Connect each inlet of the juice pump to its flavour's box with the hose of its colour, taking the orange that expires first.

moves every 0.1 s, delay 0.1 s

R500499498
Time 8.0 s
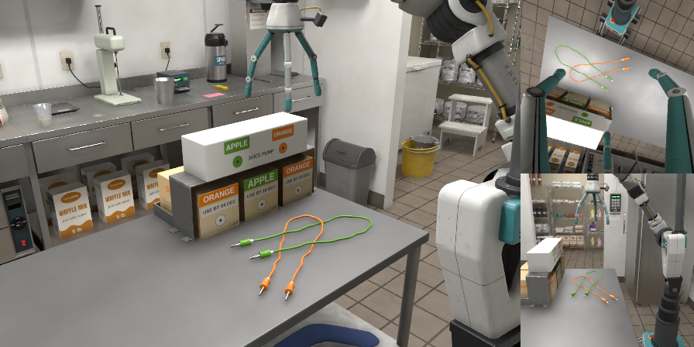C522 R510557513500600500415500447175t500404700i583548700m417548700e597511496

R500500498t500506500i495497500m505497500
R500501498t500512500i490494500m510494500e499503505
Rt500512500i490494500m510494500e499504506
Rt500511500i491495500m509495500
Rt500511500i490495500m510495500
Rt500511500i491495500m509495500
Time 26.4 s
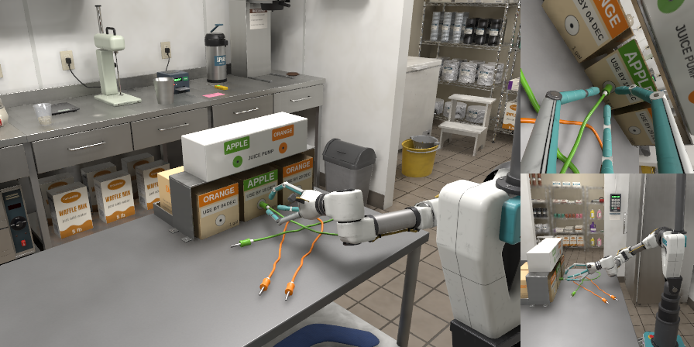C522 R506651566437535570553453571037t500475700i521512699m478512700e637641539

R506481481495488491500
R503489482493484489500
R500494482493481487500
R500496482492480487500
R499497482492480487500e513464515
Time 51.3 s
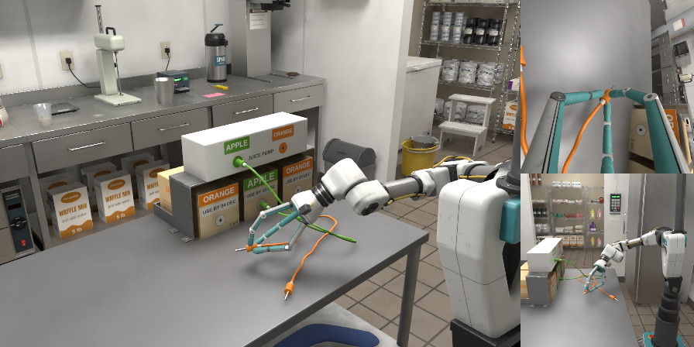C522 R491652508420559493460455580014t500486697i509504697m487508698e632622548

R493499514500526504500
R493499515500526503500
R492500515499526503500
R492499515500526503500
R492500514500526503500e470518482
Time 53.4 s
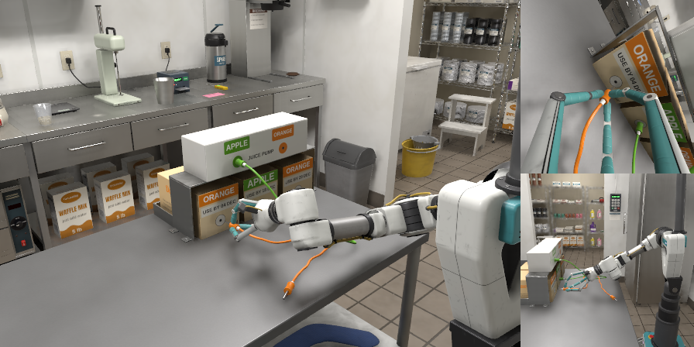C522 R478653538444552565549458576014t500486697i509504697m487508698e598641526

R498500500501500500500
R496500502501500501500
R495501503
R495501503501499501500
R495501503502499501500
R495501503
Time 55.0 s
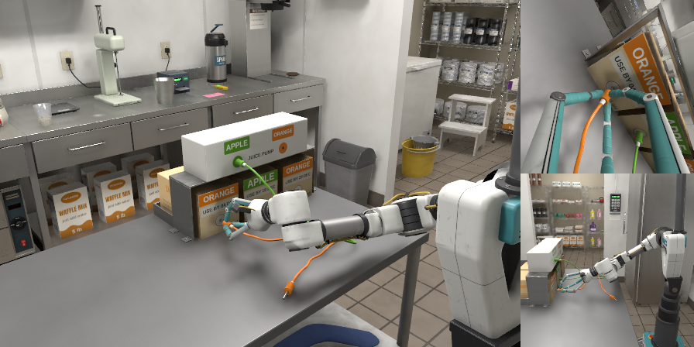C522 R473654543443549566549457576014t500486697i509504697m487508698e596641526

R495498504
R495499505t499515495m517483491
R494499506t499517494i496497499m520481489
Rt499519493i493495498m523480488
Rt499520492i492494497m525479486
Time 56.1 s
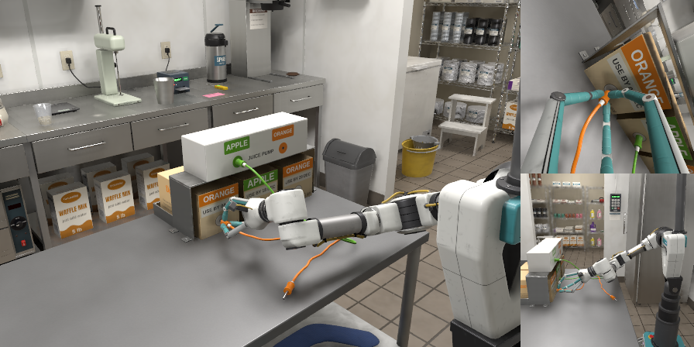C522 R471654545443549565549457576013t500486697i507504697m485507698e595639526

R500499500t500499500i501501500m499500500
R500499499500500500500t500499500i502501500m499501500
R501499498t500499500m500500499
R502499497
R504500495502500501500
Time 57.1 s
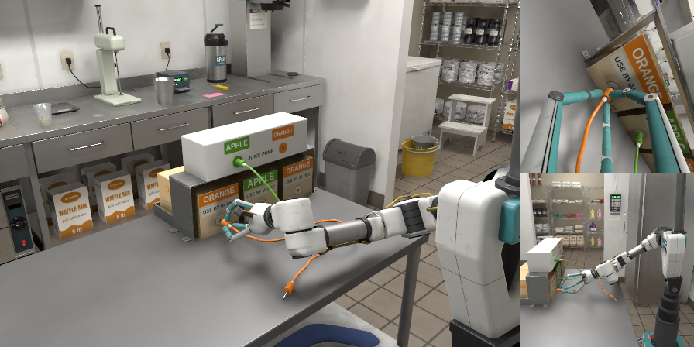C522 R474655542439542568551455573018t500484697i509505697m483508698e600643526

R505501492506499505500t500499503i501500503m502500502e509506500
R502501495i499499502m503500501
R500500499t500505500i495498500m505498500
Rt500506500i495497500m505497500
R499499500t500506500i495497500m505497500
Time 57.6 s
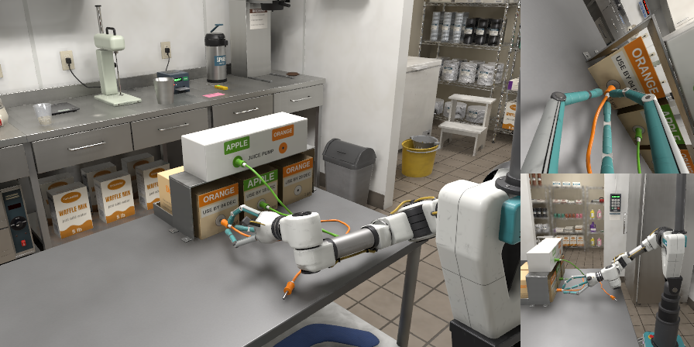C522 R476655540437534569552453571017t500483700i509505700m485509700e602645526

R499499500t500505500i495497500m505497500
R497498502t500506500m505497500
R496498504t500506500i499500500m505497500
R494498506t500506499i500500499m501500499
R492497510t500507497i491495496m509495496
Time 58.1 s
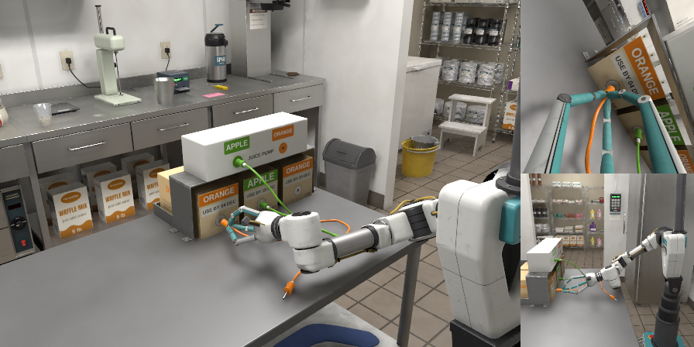C522 R475655540437534569552453571004t500491700i504502700m490505701e602645526

R491497512t500510496i487492495m514492495
R490497513t500510496i488493496m516491494
R490498514t500508497i493496498m514493496
R489498515e495492504
R489499515
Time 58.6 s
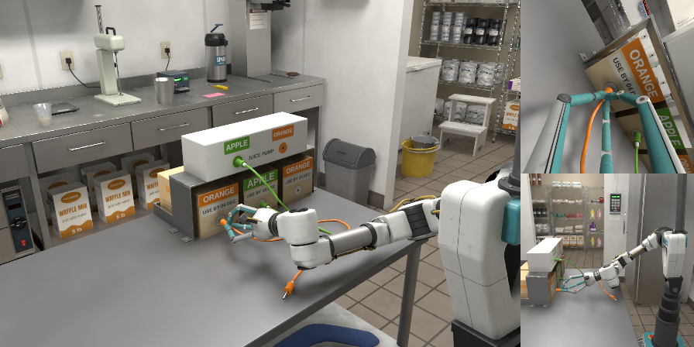C522 R473654542437535569552453571003t500491699i499499698m487504700e601643526

hold
hold
hold
R498502503
R499503500
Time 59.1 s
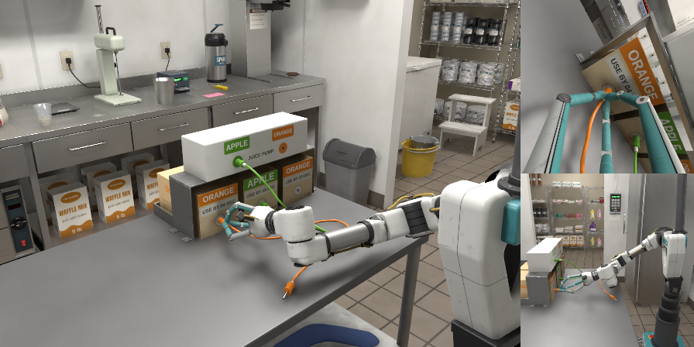C522 R472654544437535569552453571002t500491699i499500698m488504700e600642527

R500505497
R501505496
R502504495
R503504495
Ri492494496
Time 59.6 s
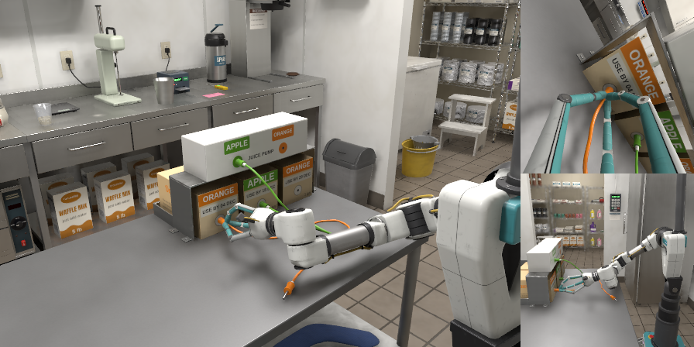C522 R472654544437534570553453571001t500493699i501502699m491506701e600643526

R502503496t500509497i490493496m512491495
Rt500511496i488492494m512490494
Rt500512496i487491494m512489494
Rt500513495i486490493m513488493
Rt500514495i484490492m515487492
R502503496t500511495i487492493m512489493
R503502495t500499498i500499497m501495497
Rt500487500i515508500m488502499
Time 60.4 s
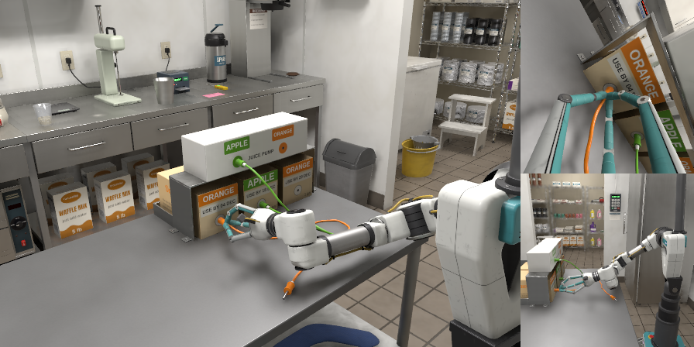C522 R472654543437534570553453571000t500493699i501501699m495507699e601644526

R503500494t500483501i519511501m484505500
R504494494t500484501m484506501
R507486491t500494500m493504501e500496503
R511478487500499499500e502494506
R514473483499497498500e505492509
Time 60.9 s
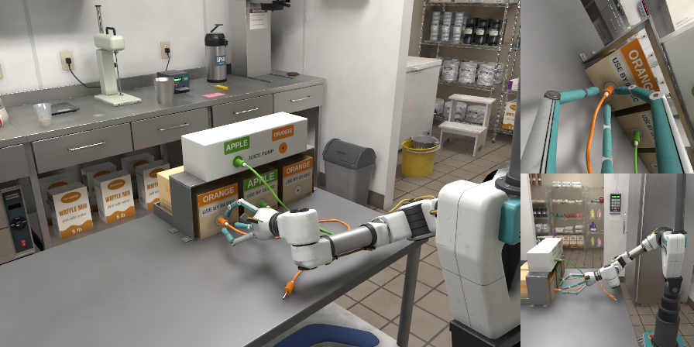C522 R475653541437534569552453571036t500475699i521512699m478512699e602644526

R517475482498493496500e512491513
R517482483498487494500
R517490484497482491500
R517495485497479490500
R517496485496478489500e534481524
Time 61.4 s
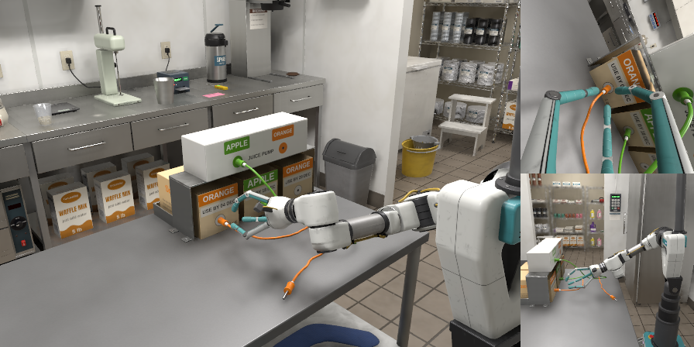C522 R481646534430541558537452579037t500475699i521512699m478513699e607640532

R517497485496478489500e533478524
R516497485496478489500e531475524
R516498485496478489500e530474522
R515498485496478490500e529472521
R515498485496478490500
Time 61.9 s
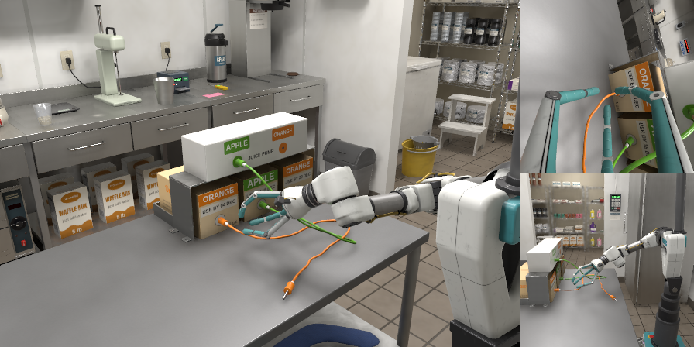C522 R488646526423556530501453588036t500475699i521512699m478513699e622630543

R515498485496478490500
R515498485496478490500
R515498485497477491500
R515498485497477492500
R515499485497477493500
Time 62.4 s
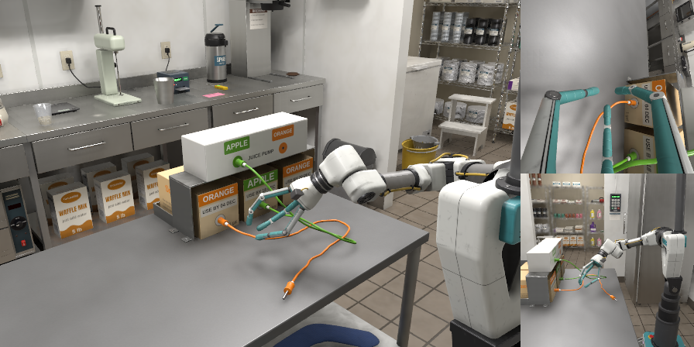C522 R494647520425566506470458586036t500475699i521512699m478513699e629621548

R515499485497477494500e518470509
R515499485497477495500
R515499484498476496500
R515500484498476497500
R514500484498476498500
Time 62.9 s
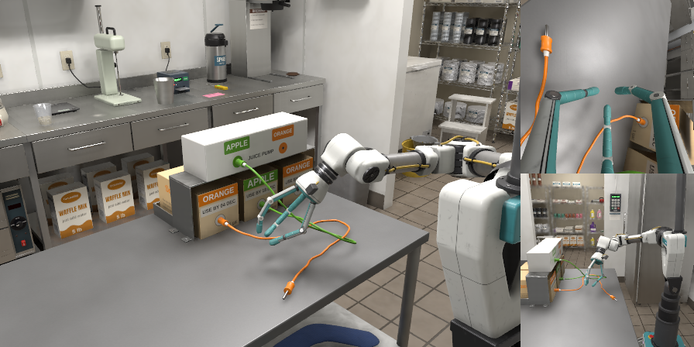C522 R501647513432571481441464573036t500475699i521512699m478513699e636610552

R514499484498476499500
R514500483499476499500
R514500483499475500500
R514500483499475501500
R514500483498475502500
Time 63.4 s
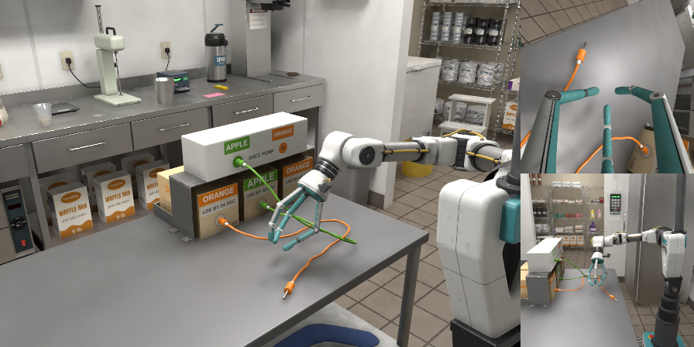C522 R507647505444571458420466550036t500475699i521512699m478513699e638605553

R515500482498475502500e494502500
R514500482498475502500
R514500482499475502500
R513501482499476502500
R512503481499477502500
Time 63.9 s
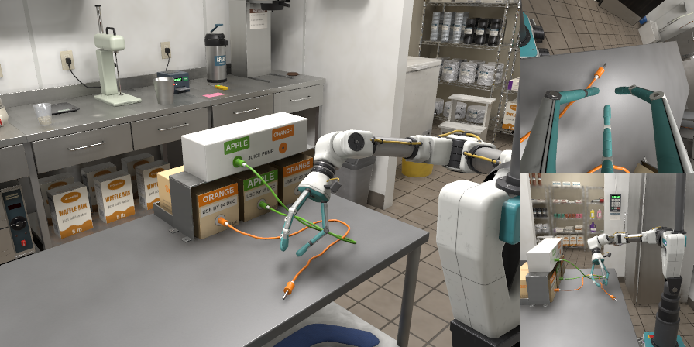C522 R514648497459569440409464520036t500475699i521512699m478513699e635606553

R508508482499481501500
R503515483
R500518485499494500500
R498517489
R498512492500499500500
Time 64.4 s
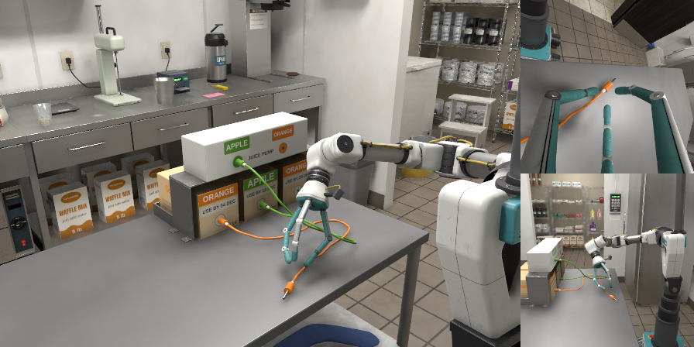C522 R518653490472567431407463502036t500475699i521512699m478513699e629611551

hold
hold
hold
hold
R495502491500499500500
R490505483500497500500
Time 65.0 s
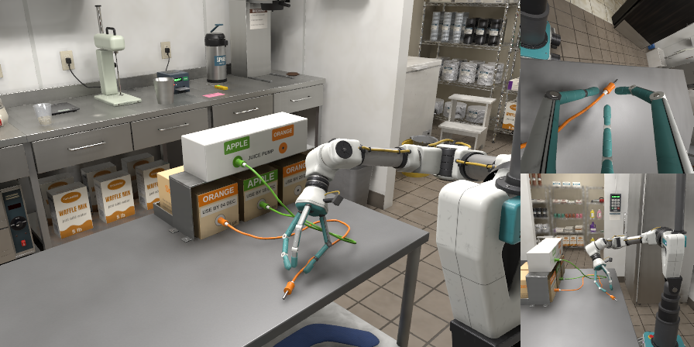C522 R517655489472567431407463502036t500475699i521512699m478513699e628612551

R488510477e482504496
R488513476500497500500
R492514480
R494513484
R496512489
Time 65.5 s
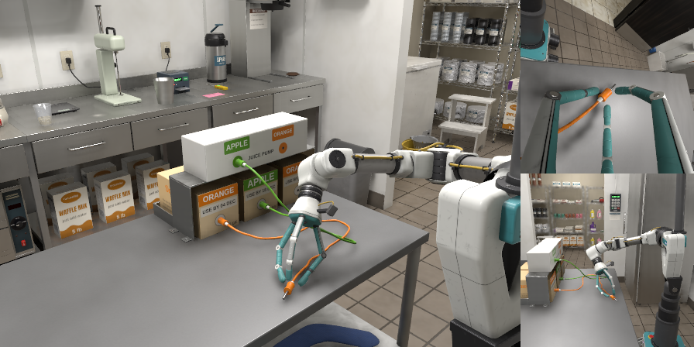C522 R514659481475567430407463498036t500475699i521512699m478513699e622614549

R498510493t500502500i498499500m502499500
R499507496t500508500i493496500m507496500
Rt500510501i490494500m510493500
R499505498t500509501i491495500m509493500
Rt500502499i493496497m506495497
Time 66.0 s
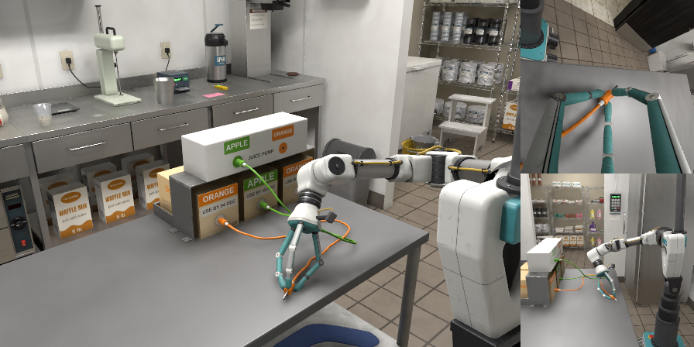C522 R513662480475567430407463498018t500486699i513508700m486510700e621616548

Rt500508496i486492494m514489493
Rt500513494i479488490m521485489
R499500499i480489491m520485491
R499496499m519486491
R499491499i480490492
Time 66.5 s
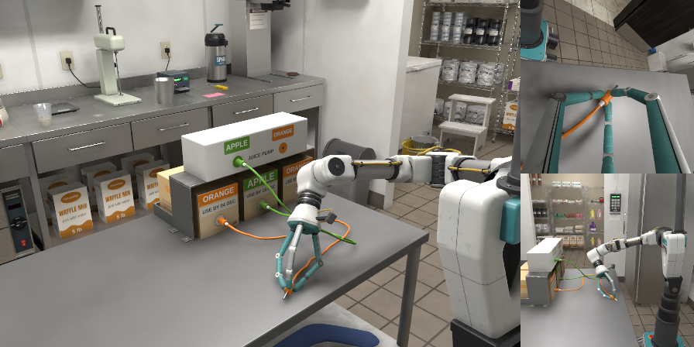C522 R513663479475567430407463498015t500487698i513506699m488510698e621616548

R500485499
R500482499t500507498i487495495m512489495
R500483499
R500488499
Rt500509497
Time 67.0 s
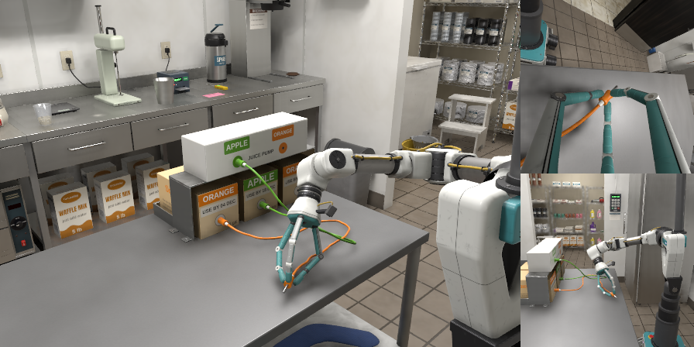C522 R513657479475567430407463498016t500486698i512506698m487508699e621614549

hold
hold
hold
R503488497500501500500t500510497i486494495m515489494
R508476498500503500500t500511496i485493494m516488493
R513468511499509501500i484493494e528485508
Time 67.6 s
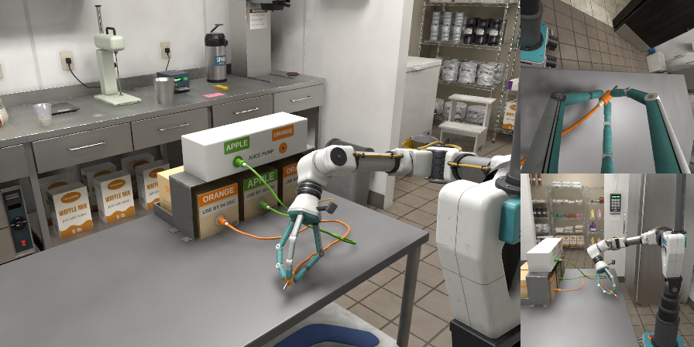C522 R513655479474567430407463499016t500486698i512506699m487508699e621613549

R517466527498516502500e546484509
R520467541497521503500e559486508
R521467546497523504500e563488505
R520467548497524504500e563489501
R519467548497524504500e560487498
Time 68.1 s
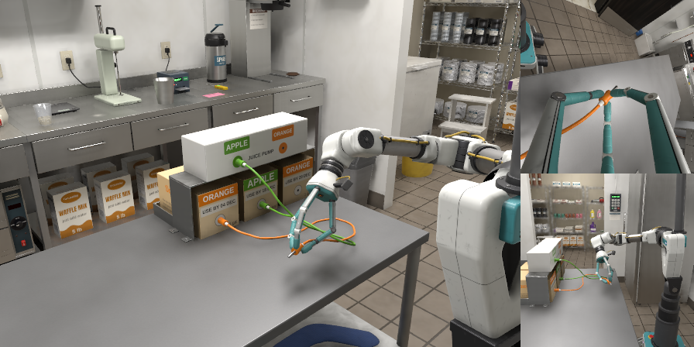C522 R519641493456564437411460522016t500486698i512506698m487508699e638607553

R519467547496524504500
R519467547496524504500
R519467547496524504500
R518468546497524503500
R517470544497524503500
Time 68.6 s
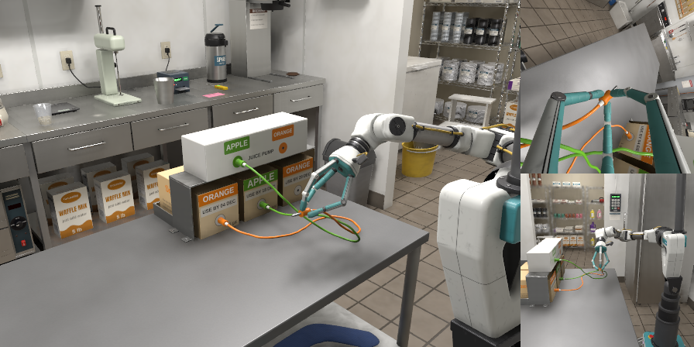C522 R525628514433558453426458553016t500486698i512506698m487508699e662602551

R515473542498524502500
R513476539498524502500
R510478537498524501500
R508482533498525500500
R505485531499525499500e516491494
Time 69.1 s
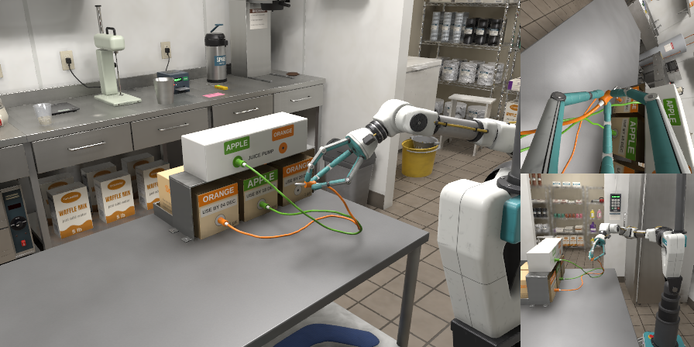C522 R530618533420555476449458576016t500486698i512506698m487508699e676597547

R503489528499525498500
R501491526499525498500
R499494524499525497500
R498495523499525497500
R498495522499525497500
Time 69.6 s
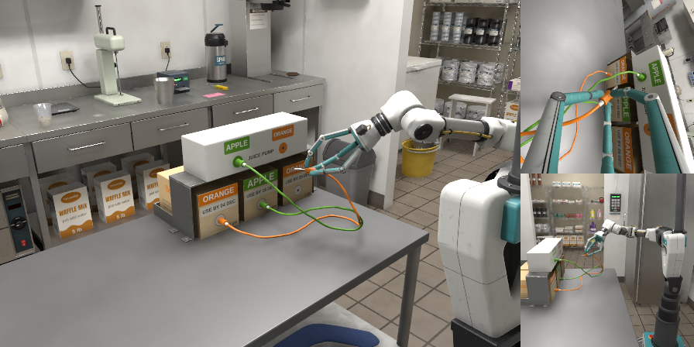C522 R530614547418557504477461589016t500486698i512506698m487508699e679595547

R497495523499525497500
R497496523499525497500
R497496524499525497500
R497496523500525496500
R496496523500525496500e469494510
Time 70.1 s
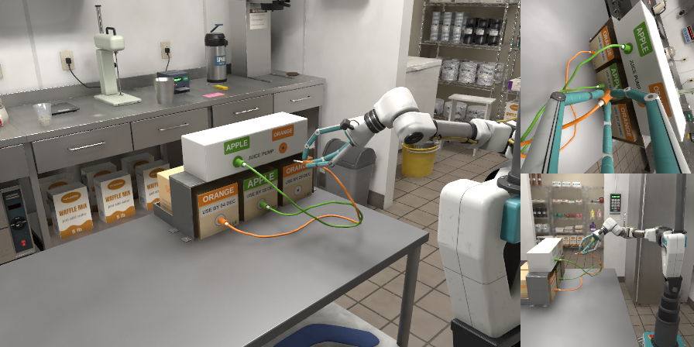C522 R530613559427561530507463593016t500486698i512506698m487508699e670596550

R496495523500525496500
R495496524499524497500
R494496524499522497500
R492496524500519497500
R488497524500513498500
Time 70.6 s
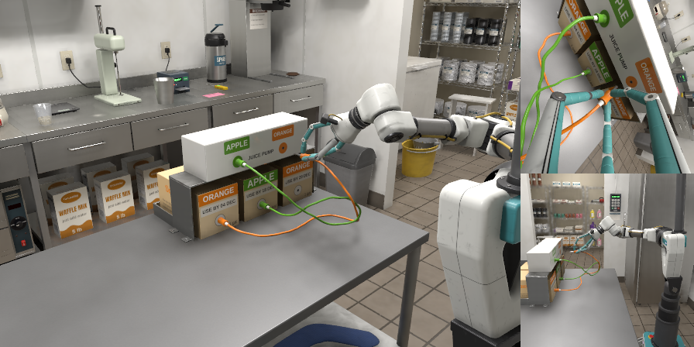C522 R529613570444565551535463586016t500486698i512506698m487508699e655594553

R485498522500508498500
R486499518e486497501
R488498513
R493498507501500500500
R496498502
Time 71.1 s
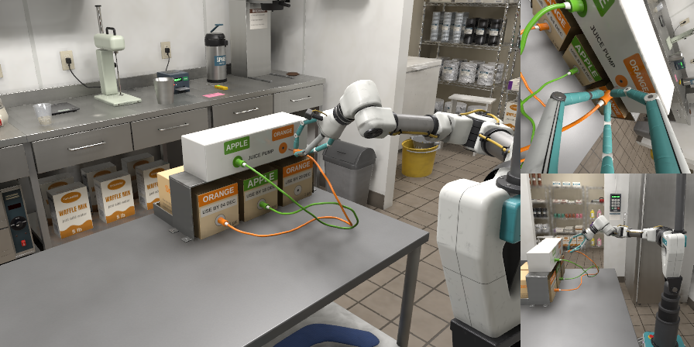C522 R524612579450566556543463582016t500486698i512506698m487508699e646592554

hold
hold
Rt499511496i486492494m517488492
hold
hold
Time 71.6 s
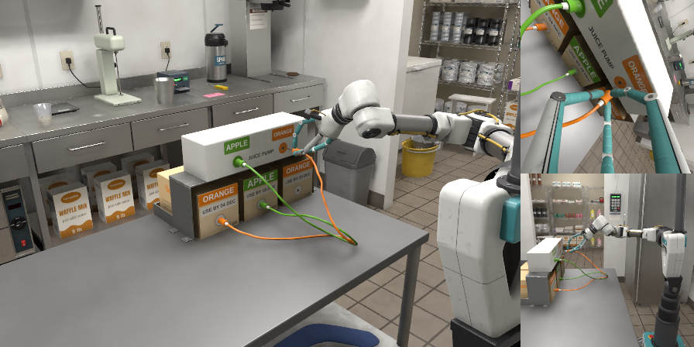C522 R524612580450566556542462582016t500486698i512506698m487508698e645592554

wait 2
R498500500
R497500502
R495501504
R495501504
R495501504
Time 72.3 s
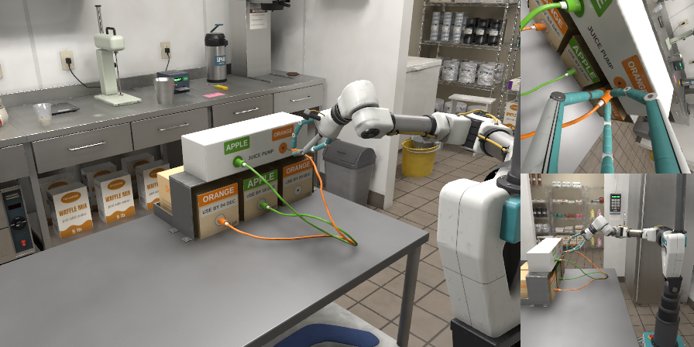C522 R523613580450566556542462582016t500486698i512506698m487508698e645592554

R495500504
R495500504
R495500503
R495499503
R496499503
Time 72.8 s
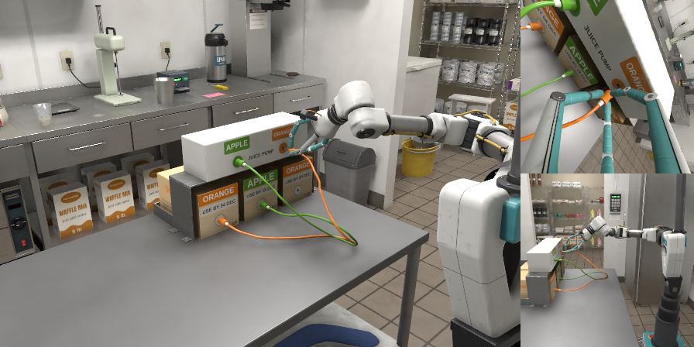C522 R521613583450566556542462582016t500486698i512506698m487508698e643593554

R496499503
R496499502
R496498502
R495499503
R495499504
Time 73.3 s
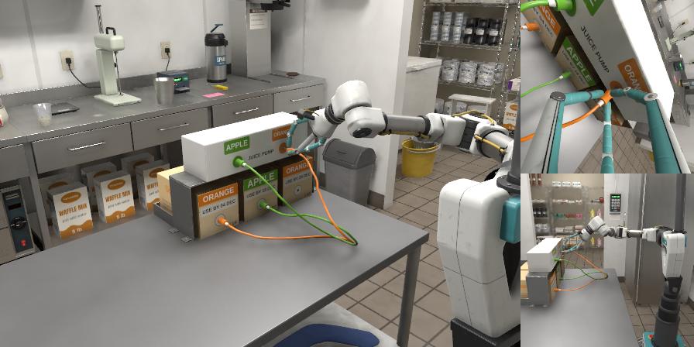C522 R519613584450566556542462582016t500486698i512506698m487508698e642593554

R495499504
R495499504t499512497i487493495
R494499505t499514495i484492494m520487491
R494499505t499517494i482491492m523486490
Rt499520493i481490492m526486489
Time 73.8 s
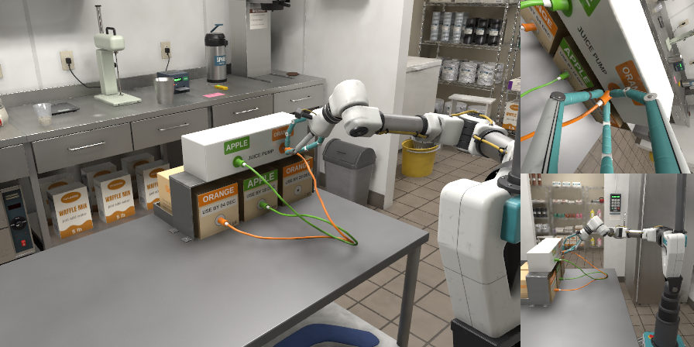C522 R518613586450566556542462582015t500485698i510505698m486506698e641593554

Rt499519493m527486488
Rt499519493
Rt499518493
Rt499518494
Rt499513496i487493495m519489493
Rt500504499i496498499m506497498
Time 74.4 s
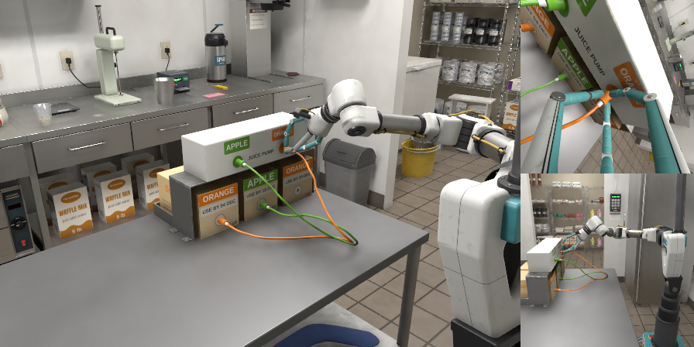C522 R517613587450566556542462582014t500486697i510505698m486507698e640593554

R499499499t500499500i501500500m499500500
R500499498t500499500i501501500m499501500
Rt500499500i502501500
R501500497
R502500496501500501500e507500500
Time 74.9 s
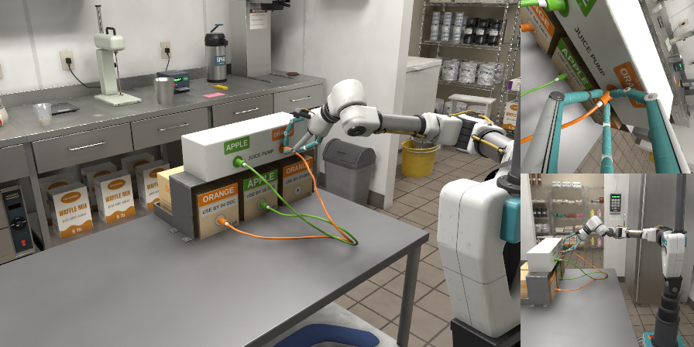C522 R517613587450566556542462582019t500484698i511506698m483508699e640593554

R505501492505500505500i501500500
R509502488510501509500
R513504484514501512500
R514504482516501514500
R512504483517501514500
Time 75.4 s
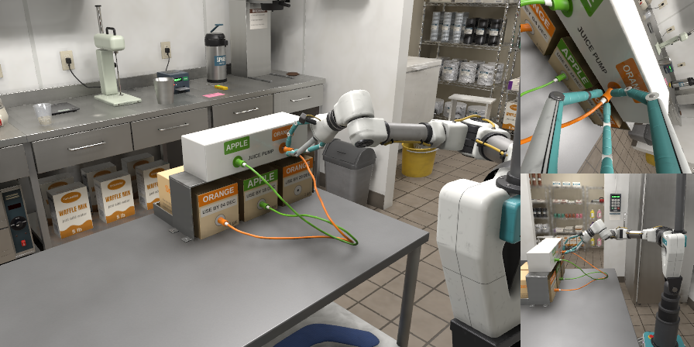C522 R519614585445557562546459579020t500483698i513507698m484508699e645597554

R509504486516500513500t500499502i500501502m501500501e522529493
R505502491511500509500t500501502i499500502m503499501
R501501495506500505500t500502501i498500501
R499499498t500505500i496498500m504498500
Rt500505500i496498500m505498500
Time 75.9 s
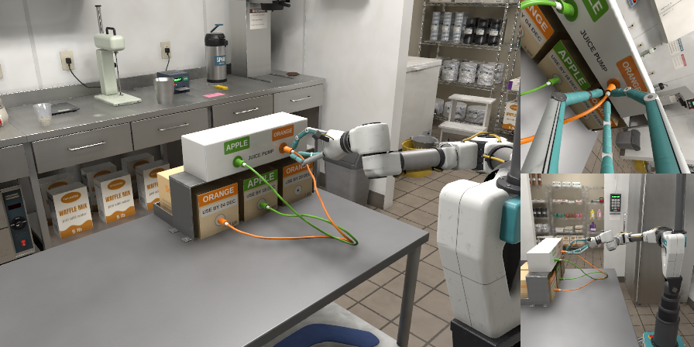C522 R523614581438535571554453570017t500485699i512507699m486507700e653607552

R498499500t500505500i496498500m505498500
R498498500t500505500i496498500m504498500
R497498502t500505500i496497500m504497500
R496497504t500505500i496497500m505497500
R494497507t500506500i500499500
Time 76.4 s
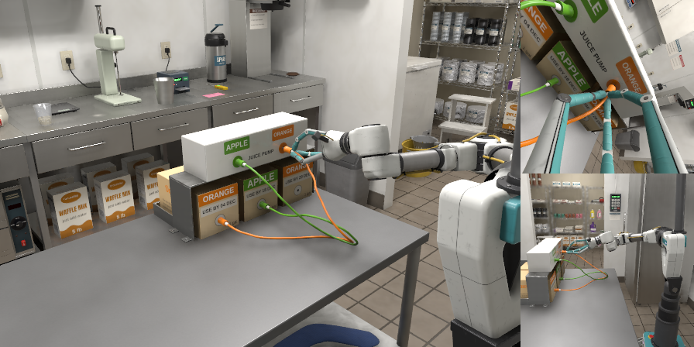C522 R522614581438535571554453570005t500491700i506504700m491505700e652607552

R492497510t500507498i494497498m508496497
R491497512t500511495i489494495m513492494
R491497513t500512495i489494496m515491494
R490497513t500510496i493496498m515492495
R491498514t500511497i493496498m516492494
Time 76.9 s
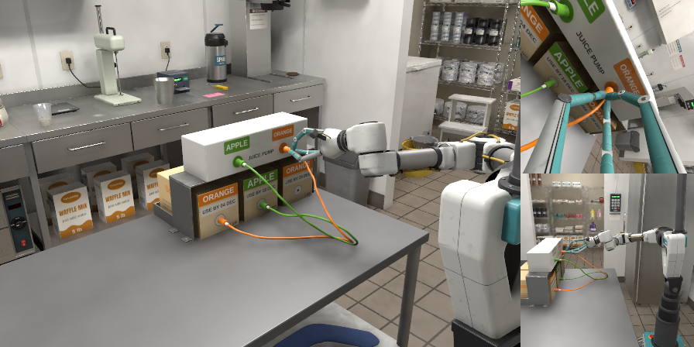C522 R521613583438535570554453570002t500492700i500500697m488505701e651607552

R491499512
Rt500512496i492495497m517491493
Rt500513496i491495497m519491493
Rt500514495i490494496m520490492
Rt500516494i488493495m522489491
hold
R498500504t500518494i486492494m524488490e504498500
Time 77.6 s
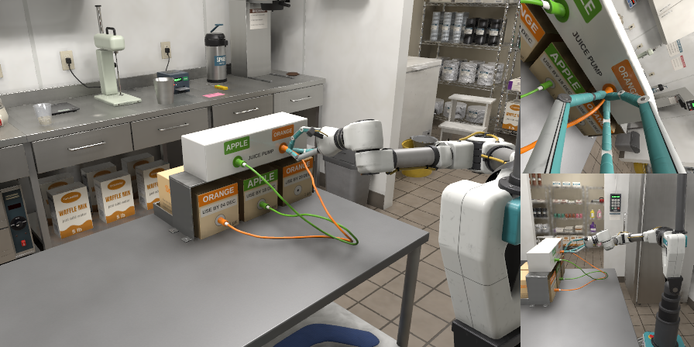C522 R519613585438535570553453571002t500491700i500500697m488505701e650607552

R500502500t500519493i485491493m526487489
R501503498t500520493i483490492m527486488
R502504496t500521492i482489491m528485487
R503504495t500521492i480488490m529484486
R504504494t500521491i479487489m530483485
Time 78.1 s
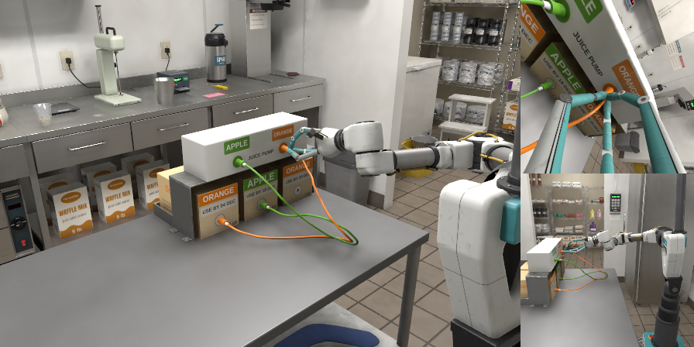C522 R519613585438534571554453570001t500494699i500502698m489507701e650607552

R504503494
Rt500516493i483488491m518484490
Rt500510496i489493495m510488495
Rt500507498i494496498m504491498
hold
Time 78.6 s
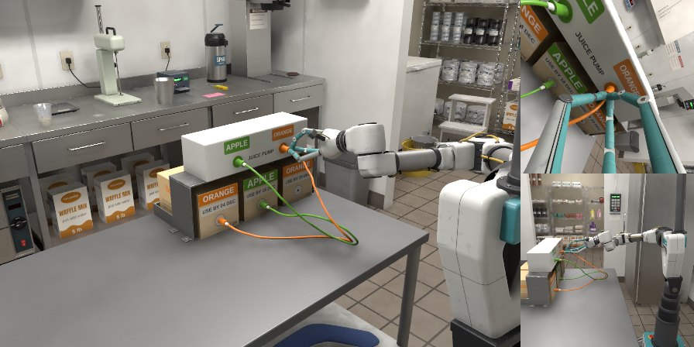C522 R520613583438534571554453570000t500494699i501501698m498508699e651607552

hold
R501502498m506490496
R502502497
hold
Ri493496497
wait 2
R501501497t500506497i495497497m504492497
R502501496t500497499i505503500m495497499
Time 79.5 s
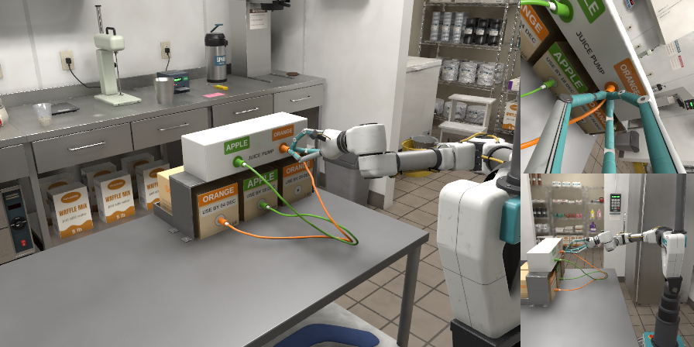C522 R521613583438534571554453570000t500493700i502501699m498508699e651607552

R503500496t500486500i515509501m485503500
R503497495t500484500i518511501m483504500
R505490492m485505501
R508481489t500501500i502501500m498500500e507489501
R513469483498500499500t500498500i502501500m498501500e508480502
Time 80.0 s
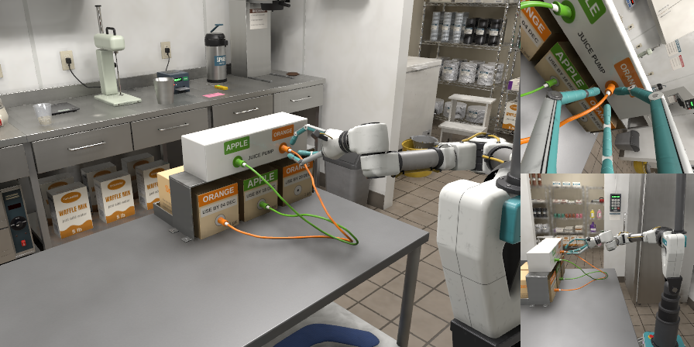C522 R522613581438535571554453570034t500477699i520512699m479512699e652607552

R518459477496500497500t500492500i507504500m495504500e506470503
R522453471491500493500t500486500i512507500m489507500e504460504
R524451468488500489500t500484500i514508500m486508500e500451504
R522456470487500488500
R519465475489500489500
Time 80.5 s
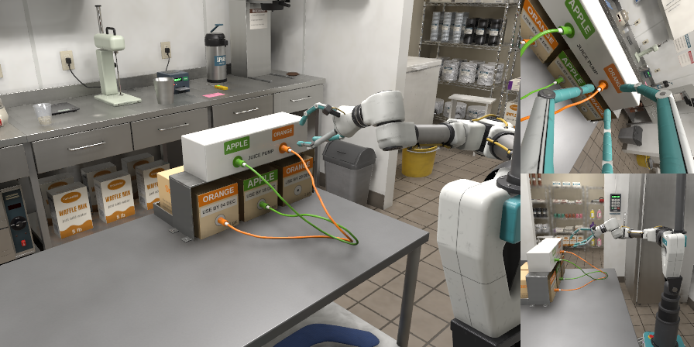C522 R530597572441546567551456574063t500461700i532519699m467519699e653595554

R513476481492500492500i502501500
R509484487494500495500
R504490492
R502495496
hold
